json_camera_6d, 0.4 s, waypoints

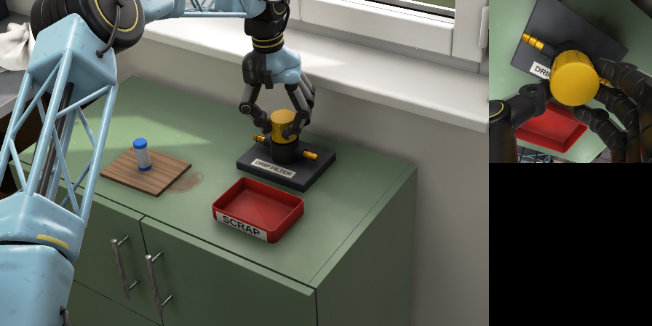R 72 -80 1594, 15 80 58, 98 -5 -19, 39, tips 0 -29 176, 30 33 178, 0 33 178, -30 14 174. Camera 1815, -9 -79 -60
{"arm": {"position": [0.072, -0.080, 1.594], "rotation": [0.127, -0.601, 0.789, 0.980, -0.046, -0.193], "gripper": 0.039, "thumb": [0.000, -0.029, 0.176], "index": [0.030, 0.033, 0.178], "middle": [0.000, 0.033, 0.178], "ring": [-0.030, 0.014, 0.174]}}

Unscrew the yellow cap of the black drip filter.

{"arm": {"position": [0.087, -0.084, 1.595], "rotation": [-0.549, -0.459, 0.698, 0.823, -0.441, 0.358], "gripper": 0.025, "thumb": [0.000, -0.003, 0.164], "index": [0.030, 0.015, 0.173], "middle": [0.000, 0.015, 0.173], "ring": [-0.030, 0.014, 0.174]}}
